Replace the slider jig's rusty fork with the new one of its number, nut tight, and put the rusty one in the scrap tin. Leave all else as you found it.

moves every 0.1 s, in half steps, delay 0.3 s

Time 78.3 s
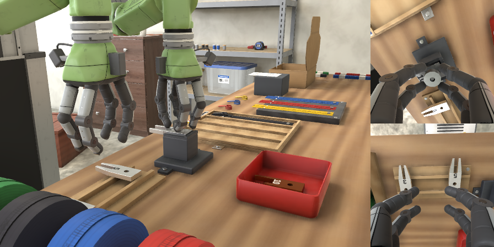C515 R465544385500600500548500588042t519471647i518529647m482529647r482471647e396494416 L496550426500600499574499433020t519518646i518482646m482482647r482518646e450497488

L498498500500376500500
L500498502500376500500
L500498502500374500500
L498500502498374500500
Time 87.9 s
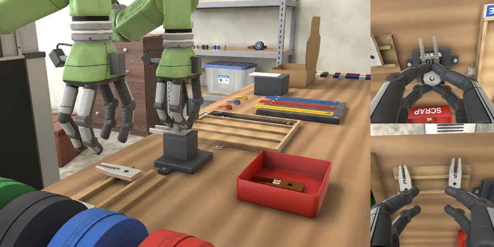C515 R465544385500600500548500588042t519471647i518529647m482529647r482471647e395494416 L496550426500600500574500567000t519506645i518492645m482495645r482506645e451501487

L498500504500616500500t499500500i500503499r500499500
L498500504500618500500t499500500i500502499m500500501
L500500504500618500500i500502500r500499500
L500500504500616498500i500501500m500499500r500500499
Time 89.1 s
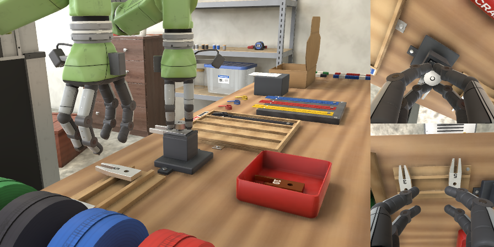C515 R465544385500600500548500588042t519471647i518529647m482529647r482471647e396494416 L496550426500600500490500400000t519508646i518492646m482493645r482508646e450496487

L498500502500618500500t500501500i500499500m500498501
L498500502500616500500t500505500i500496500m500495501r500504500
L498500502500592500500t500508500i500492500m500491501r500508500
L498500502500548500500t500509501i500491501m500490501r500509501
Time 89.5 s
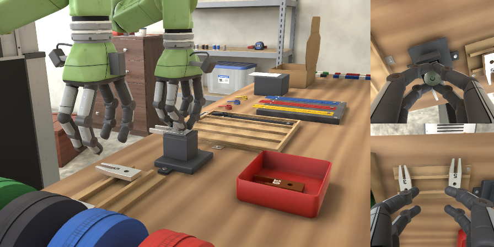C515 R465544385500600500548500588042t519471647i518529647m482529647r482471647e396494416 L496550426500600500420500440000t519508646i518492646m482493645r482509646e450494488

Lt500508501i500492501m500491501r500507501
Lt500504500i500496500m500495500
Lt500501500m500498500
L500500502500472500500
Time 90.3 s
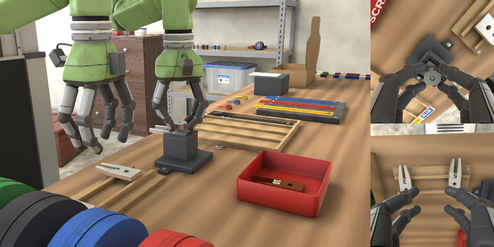C515 R465544385500600500548500588042t519471647i518529647m482529647r482471647e396494416 L496550426500600500406500466021t519518646i518482646m482481647r482518647e450492488

L498498502500374500500
L498498502500376500500
L498500502498376500500
L500500500498374500500
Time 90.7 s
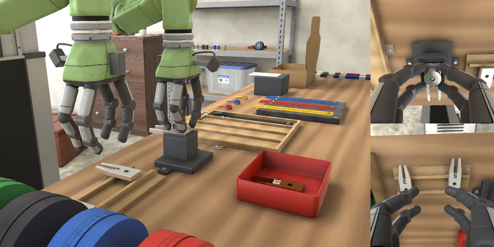C515 R465544385500600500548500588042t519471647i518529647m482529647r482471647e396494416 L496550426500600500457500410021t519518647i518482646m482482647r482518647e450494488

L500500502500374500500
Re502502500 L498498502500374500500e502502498
L498498502500374500500
L498498500500376500500
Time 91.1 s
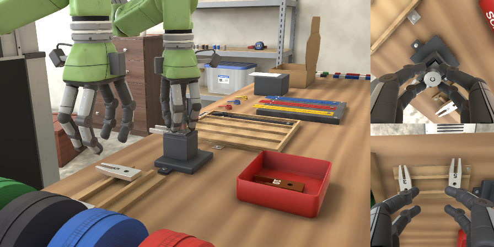C515 R465544385500600500548500588042t519471647i518529647m482529647r482471647e396494416 L496550426500600500544499410021t519518647i518482646m482482647r482518647e450497488

L498498500500376500500
L498500500500374500500
L500500502500374500500
L500500502500376500500
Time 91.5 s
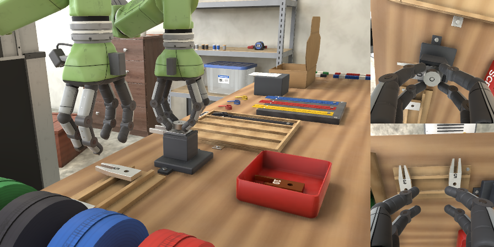C515 R465544385500600500548500588042t519471647i518529647m482529647r482471647e396494416 L496550426500600500599500488021t519518647i518482646m482482647r482518647e450499487

L498498502498374498500
L498498500498374498500
L498498502500376500500
L500498502500376500500
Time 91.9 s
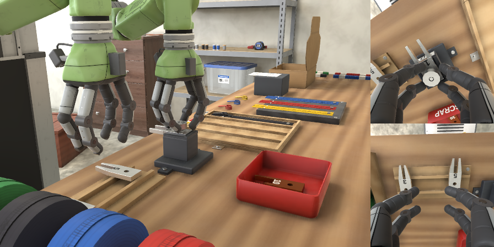C515 R465544385500600500548500588042t519471647i518529647m482529647r482471647e396494416 L496550426501600500571500571021t519518647i518482646m482482647r482518647e450501487

L498500502500374500500
L498500500498374500500
L498500500498374500500
L500498502498374500500t500495500i500505500m500505500r500495500
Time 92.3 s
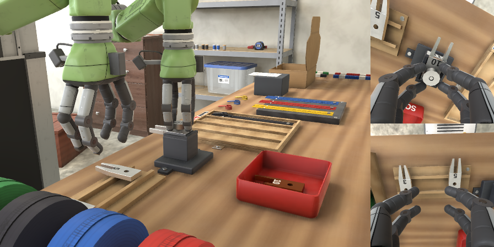C515 R465544385500600500548500588042t519471647i518529647m482529647r482471647e396494416 L496550426501600500489500599021t519518647i518482646m482482647r482518647e451502487

L498498502500374500500
L498498502500402500500t500495500m500505500r500494500
L498498500500450500500t500495500i500505500m500505500r500494500
Lt500498500i500502500m500502500r500498500
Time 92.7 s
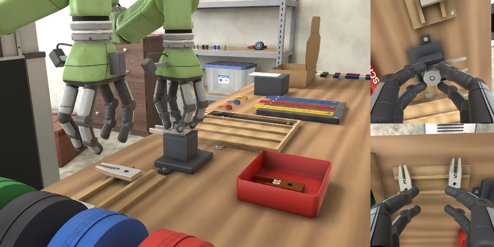C515 R465544385500600500548500588042t519471647i518529647m482529647r482471647e396494416 L496550426500600500422500562017t519516647i518483646m482484647r482516647e451503487

Lt500497499i500505498m500505498r500495498
Lt500495498i500509497m500508497r500492497
L500500502500526500500i500507498m500506498r500493498
L500500502500570500500i500507498m500506498r500494498
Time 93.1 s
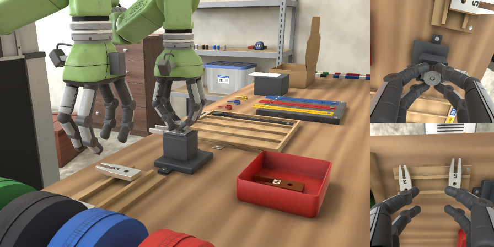C515 R465544385500600500548500588042t519471647i518529647m482529647r482471647e396494416 L496550426500600500406500533008t519511647i518487647m482489647r482511647e451504486

L498498502500602500500t499496499i500507498m500506498r500494498
L498498502500614500500t499495498i500508496m500507497r500492496
L498500502500616500500t499494498i500510496m500508497r500491496
L498498502500616500500m500509496r500490495
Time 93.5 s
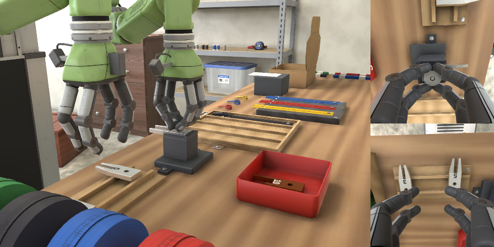C515 R465544385500600500548500588042t519471647i518529647m482529647r482471647e396494416 L496550426500600500427500569001t519508645i518491646m482493645r482507646e451503486

L498498502500616500500i500510496
L500498502500616500500i500509497m500507497r500492497
L498498502500616500500t500497499i500506498m500505498r500495498
L498498502500618500500t500498499i500505498m500503499r500497499
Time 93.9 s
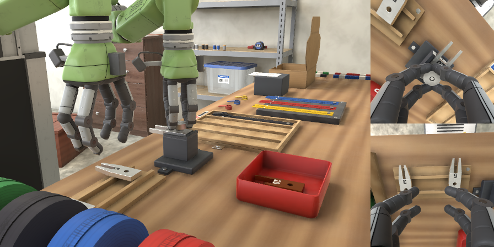C515 R465544385500600500548500588042t519471647i518529647m482529647r482471647e396494416 L496550426500600500491500600000t519506645i518492645m482494645r482506645e451502487

L498500502500618500500t500499500i500504499m500502500r500498500
L498500504500618500500t499500500i500503499m500501500r500499499
L498500504500616500500i500502499m500500501
L498500504500616500500t499500500r500499500
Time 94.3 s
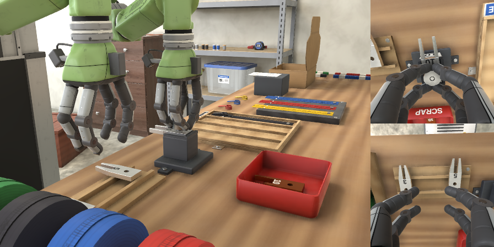C515 R465544385500600500548500588042t519471647i518529647m482529647r482471647e395494416 L496550426500600500568500573000t519507646i518492646m482494645r482507646e450501487

L500500504502616500500i500502500
L500500504500616498500t500501500i500501500m500499500r500499500
L500500504500616498500
L500500504500616500500
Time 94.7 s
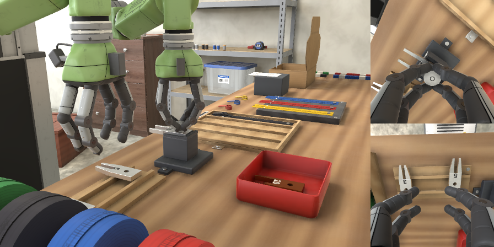C515 R465544385500600500548500588042t519471647i518529647m482529647r482471647e396494416 L496550426500600500600500499000t519508646i518491646m482494646r482508646e450500487

L500500504502616500500r500500499
L500500504500618500500m500499500
L500500502500618500500
L500500502500616500500r500499500
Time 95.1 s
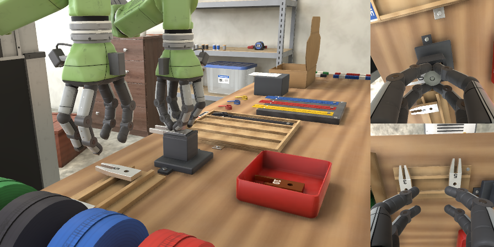C515 R465544385500600500548500588042t519471647i518529647m482529647r482471647e396494416 L496550426500600500567500426001t519508646i518491646m482493646r482508646e450498487

L500500502500616498500t499498499i500504498m500502499r500496499
L500500502500616500500t499496499i500506498m500504498r500494498
L500500502500616500500
L500500502500616500500r500494498
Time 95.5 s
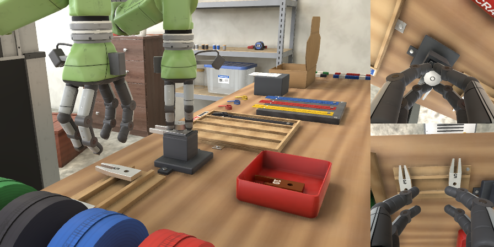C515 R465544385500600500548500588042t519471647i518529647m482529647r482471647e396494416 L496550426500600500479500402001t519508646i518492646m482493645r482509646e450495488

L500500502500618500500t500498499i500504498m500503499r500496498
L498500502500616500500t500503500i500498500m500497501r500501500
L498500502500592500500t500508500i500492500m500491501r500508500
L498500502500548500500t499510501i500490501m500489501r500510501
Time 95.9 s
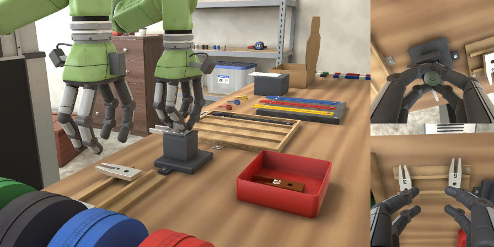C515 R465544385500600500548500588042t519471647i518529647m482529647r482471647e396494416 L496550426500600500414500450000t519508646i518492646m482494645r482508646e450493488

Lt499510501i500490501m500488501r500510501
Lr500505501
Lt500502500i500498500m500497500
L498498500500474500500t500504500i500496500m500496500r500505500
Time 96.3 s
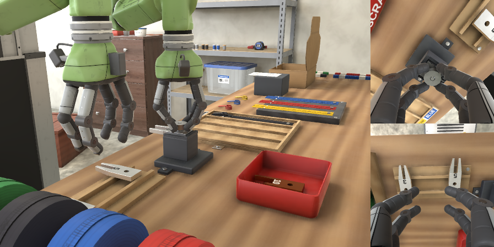C515 R465544385500600500548500588042t519471647i518529647m482529647r482471647e396494416 L496551426500600500401500489017t518517647i518484647m482484646r482516646e450492488

L500498500500430500500t500509500i500491500m500491500r500510500
L500498502500398500500t500508500
L500498502498386500500
L498498502498384500500
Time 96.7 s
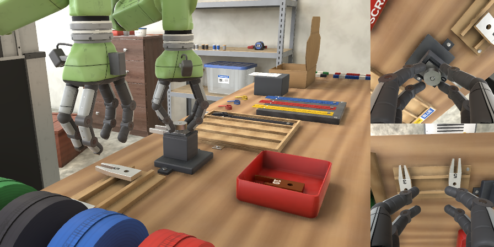C515 R465544385500600500548500588042t519471647i518529647m482529647r482471647e396494416 L496551426500600500405500467028t518523647i518479647m482478646r482522647e450492488

L494498503500384500500
L494500503500384500500
L494500499500384500500
L496498496500384500500
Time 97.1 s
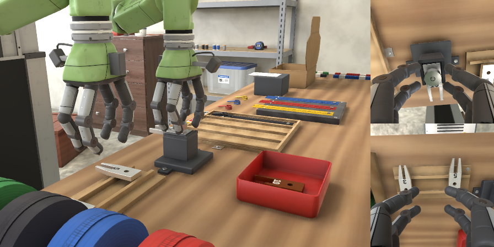C515 R465544385500600500548500588042t519471647i518529647m482529647r482471647e396494416 L496550426500600500459500409039t518528647i518472647m482472647r482528647e450495488

L496498496500384500500
L498500496500382500500
L500500496500384500500
L501498494500384500500
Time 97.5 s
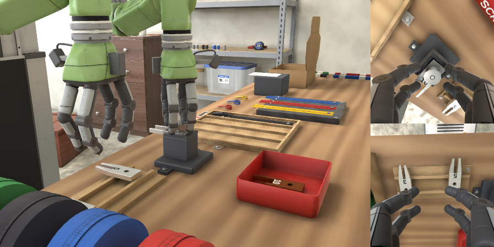C515 R465544385500600500548500588042t519471647i518529647m482529647r482471647e396494416 L495550426500600500530500405039t518528647i518472647m482472647r482528647e450496488

L501498494500384500500
L506500495500384500500
L508500497500384500500
L510498499500382500500
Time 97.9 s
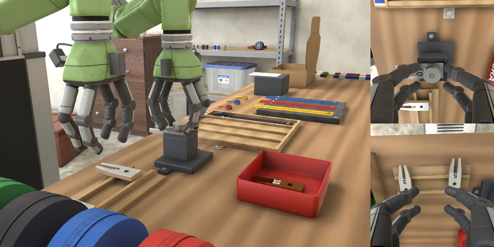C515 R465544385500600500548500588042t519471647i518529647m482529647r482471647e396494416 L496550424500600500595500468039t518528647i518472647m482472647r482528647e451499486

L510498501500384500500
L511498505500384500500
L511498507498384498500
L509500509498384498500
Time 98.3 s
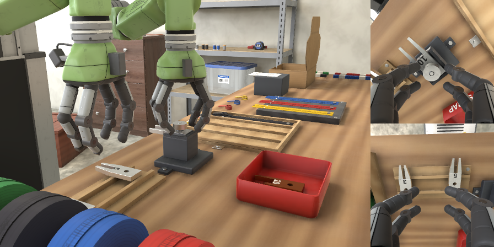C515 R465544385500600500548500588042t519471647i518529647m482529647r482471647e396494416 L498550424500600500587500549039t518528647i518472647m482472647r482528647e452500485

L507500513500384500500
L505498516500384502500
L504498518500384500500
L498500518500384500500t500494500i500506500m500506500r500494500
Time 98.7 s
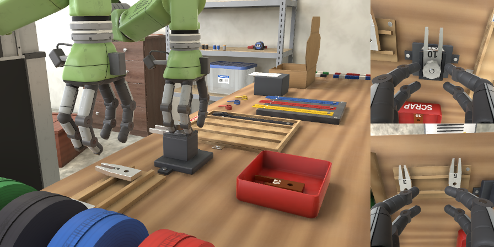C515 R465544385500600500548500588042t519471647i518529647m482529647r482471647e396494416 L500551425501600500533500594039t518528647i518472647m482472647r482528647e452501485

L493500517500384500500t500489500i500512500m500511500r500488500
L493498513500408500500t500488500i500513500m500512500r500488500
L495498507500452498500i500511500m500512500r500489500
Lt500487494i500518492m500516493r500484493
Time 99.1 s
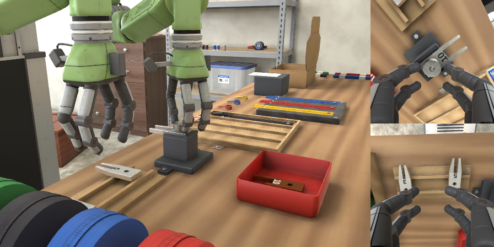C515 R465544385500600500548500588042t519471647i518529647m482529647r482471647e396494416 L500550428500600500452500588034t518525647i518474647m482474647r482526647e452503486

Lt500471483i500541474m500536477r500464476
Lt500458470i500555452m500546458r500453457
Lt500458470i500555452m500539465r500461464
Lt501456469i500556451m500540465r500460465
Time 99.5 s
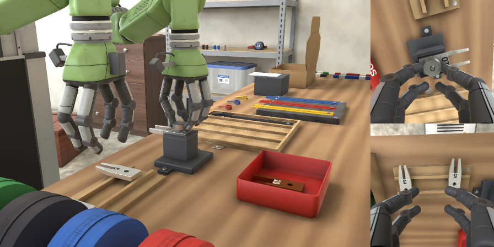C515 R465544385500600500548500588042t519471647i518529647m482529647r482471647e396494416 L499551429501600500427500569021t518519646i518481647m482494641r482506641e451503488

hold
hold
L503494494500548502500
L507492485500598502500
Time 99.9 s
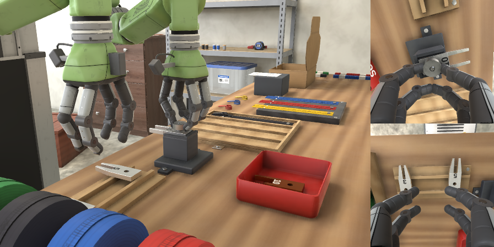C515 R465544385500600500548500588042t519471647i518529647m482529647r482471647e396494416 L499551429501600500427500569020t518518646i518482646m482496639r482504640e451504488

L504494482500620500500
L500492480498622500500
L496492480500624500500
L492494483500624500500
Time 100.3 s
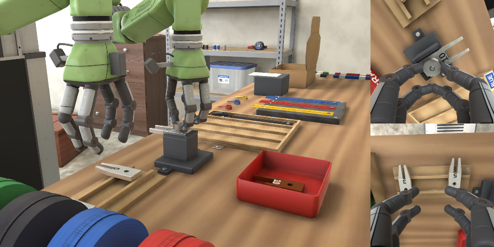C515 R466544385500600500548500588042t519471647i518529647m482529647r482471647e396494416 L501551428500600501464500593020t520518646i518482646m482496640r482504640e452503487

L489494485500624500500
L485494487500624502500
L481494490502624502500
L479494494502622500500
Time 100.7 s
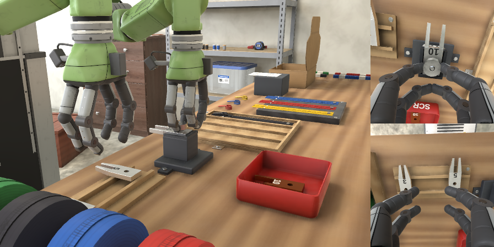C515 R465544385500600500548500588042t519471647i518529647m482529647r482471647e395494416 L500551423501600500558500582020t520517646i518481646m482496640r482504640e453501484

L480494500500622500500
L478494504500624500500
L481494508502624500500
R498498502 L483494512502620498500
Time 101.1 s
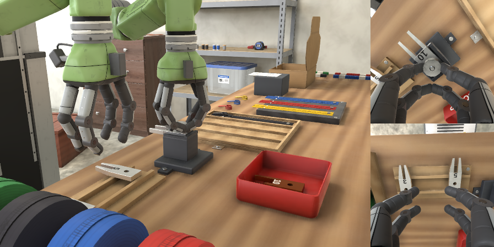C515 R465544385500600500548500588042t519471647i518529647m482529647r482471647e395494416 L497551421500600500598500519020t520518646i518481646m482496640r482504640e452499484

L485494513500612498500
L489492515500600500500t498457470i501556450
L495492512502578500500
L497494510502558498500
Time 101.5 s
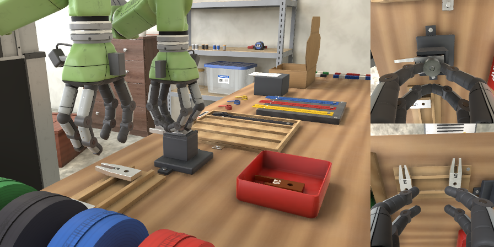C515 R465544385500600500548500588042t519471647i518529647m482529647r482471647e395494416 L493551422500600499571499430020t520518646i518481646m482496640r482504640e450498486

L497494510500548498500
L499492510500548498500
L499492510500548498500
L499494508500548498500
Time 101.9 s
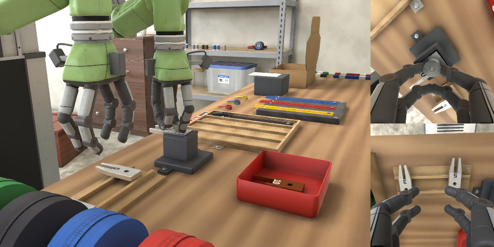C515 R465544385500600500548500588042t519471647i518529647m482529647r482471647e395494416 L492551424500600500536500407020t517518646i518481646m482496640r482504640e449497487

L501494510500548498500
L501492510500548498500
L503492508500548498500
L503494508500548498500
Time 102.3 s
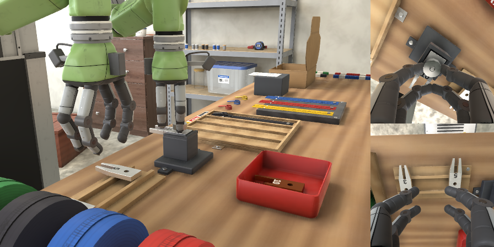C515 R465544385500600500548500588042t519471647i518529647m482529647r482471647e395494416 L491551426500600500502500400020t517518646i518481646m482496640r482504640e448497489

L503492508500548498500
L505492508500548500500
L505494508498550500500
L505494508498550498500
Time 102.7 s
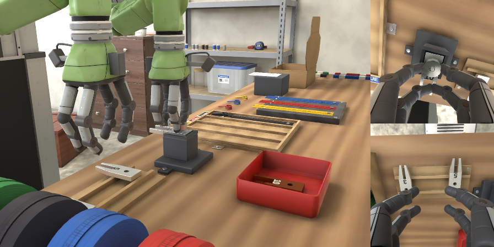C515 R465544385500600500548500588042t519471647i518529647m482529647r482471647e396494416 L492551427500600500466500406020t518518646i518482646m482496640r482504640e447496490

L505494508498544498500
L505494506500538498500
L502494504500524498500
hold
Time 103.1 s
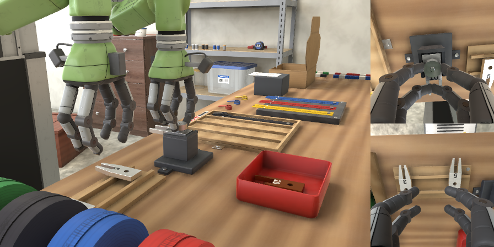C515 R465544385500600500548500588042t519471647i518529647m482529647r482471647e396494416 L492551429500600500440500420021t519518646i518481646m482496640r482504640e447495491

L498498502500500500500
hold
hold
hold
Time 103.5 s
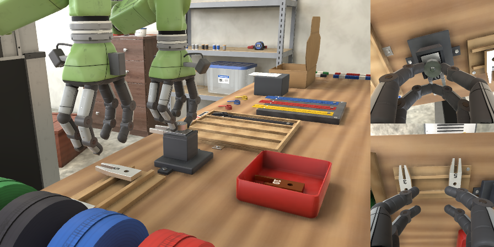C515 R465544385500600500548500588042t519471647i518529647m482529647r482471647e396494416 L493551429500600501432501427021t519518646i518482646m482496640r482504640e447495491

hold
Lt499459474i501554457m500537470r500462469
Lt499480491i501530486m500519489r500480489
Lt500501500i500501500m500501500r500499500
L500496502i500499500m500499500r500501500
L500478502t500501500i500499500r500501499
L500460504t500501499i500499499m500499499r500501499
L505448512t500502500i500497500m500498500r500502500
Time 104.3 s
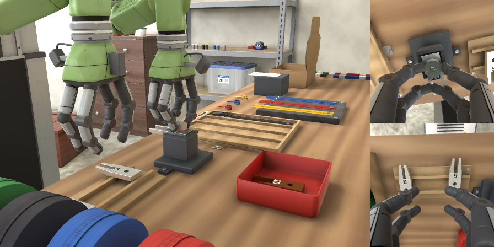C515 R465544385500600500548500588042t519471647i518529647m482529647r482471647e396494416 L493551429500600501432501427024t520520646i518480647m482494641r482506641e447495491

L512450523t499510500i500491500m500484503r500516503
L528462546t499515501i500486500m500476505r500524505
L542476564t499512501i500488500m500477505r500523505
L547484570t500506500i500492500m500484503r500516503
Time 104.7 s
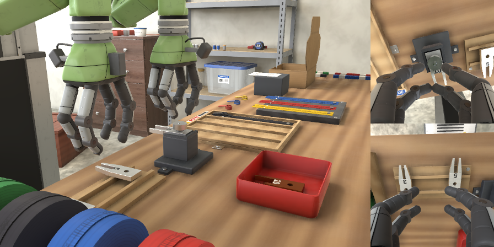C515 R465544385500600500548500588042t519471647i518529647m482529647r482471647e396494416 L494543430500600500431500427028t520523646i518478646m482492641r482508641e448492491

L544486564t500501500m500492501r500508501
L535488551r500504500
L521492534m500498500
L510496517
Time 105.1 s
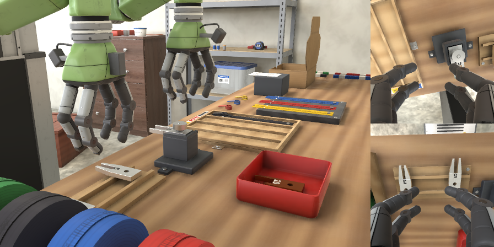C515 R465544385500600500548500588042t519471647i518529647m482529647r482471647e396494416 L503537444500600500431500427054t519535647i518465647m482467646r482533646e447489495

Lr500501500
hold
hold
Lm500499500
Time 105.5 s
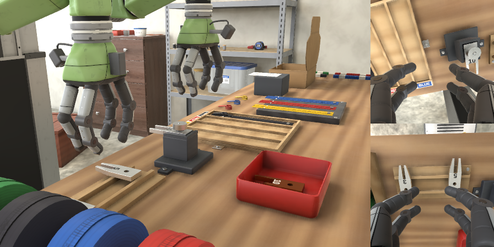C515 R465544385500600500548500588042t519471647i518529647m482529647r482471647e396494416 L507536449500600500431500427054t519535647i518465647m482465646r482535646e448489496

hold
hold
hold
hold
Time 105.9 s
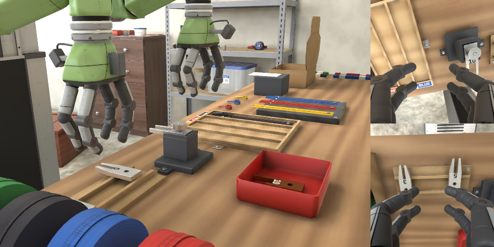C515 R465544385500600500548500588042t519471647i518529647m482529647r482471647e396494416 L507536449500600501431501427054t519535647i518465647m482465646r482535646e448489496

hold
hold
hold
hold
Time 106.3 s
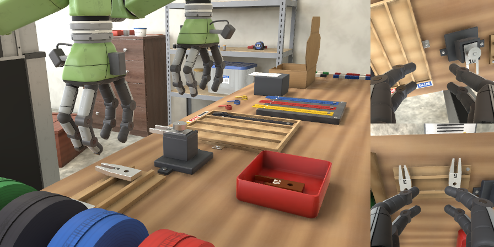C515 R465544385500600500548500588042t519471647i518529647m482529647r482471647e396494416 L506536449500600501431501427054t519535647i518465647m482465646r482535646e448489496

done
